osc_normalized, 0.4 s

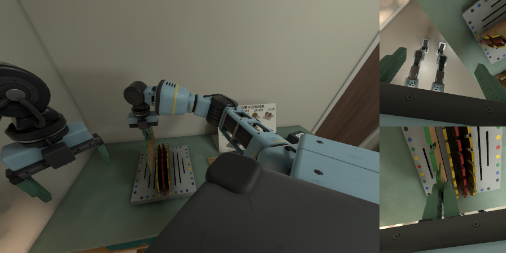R 554 -279 259, 3 -3 -100, -64 -77 1, 5. L 431 -31 358, 0 0 -100, 0 -100 0, 110. Base. Head -49 34. Camera 116 -66 624, 54 -62 -56, -75 -66 0

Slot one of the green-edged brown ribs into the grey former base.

[0.002, 0.000, -0.418, 0.000, 0.000, 0.000, 0.99, 0.000, 0.000, 0.000, 0.000, 0.000, 0.000, -1.00, 0.000, 0.000, 0.000, 0.000, 0.000]
